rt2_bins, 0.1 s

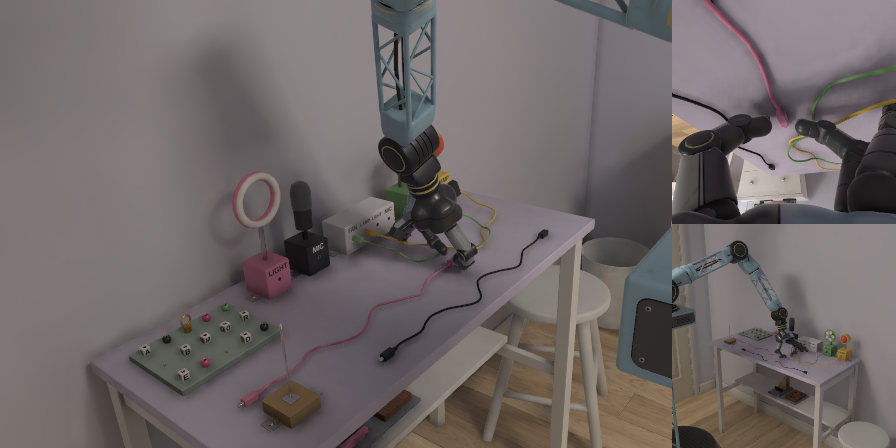R 686 -345 16, -8 -35 -93, 94 -33 5, 28, tips 0 -27 158, 30 124 157, 0 24 160, -30 124 157. Camera 45 647 625, 63 -66 -40, -75 -66 -9

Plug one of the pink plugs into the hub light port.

0 128 128 125 128 128 128 220 128 130 128 128 128 128 128 125 128 128 128 128
